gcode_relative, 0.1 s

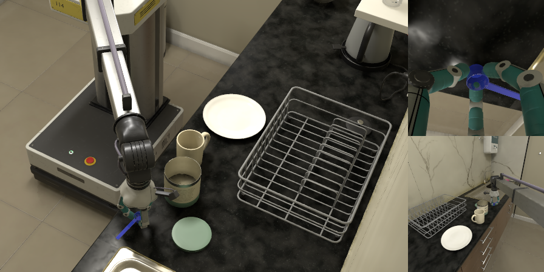R 709 620 35, 0 0 -100, 98 -19 0, 20, tips 0 -18 146, 16 9 146, -16 9 146. Camera 1471 1120 1344, -62 -27 -73, -46 88 6

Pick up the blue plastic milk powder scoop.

G91 G1 X0.1 Y3.5 Z0.1 A-0.1 B0.1 C-8.1 S5.2
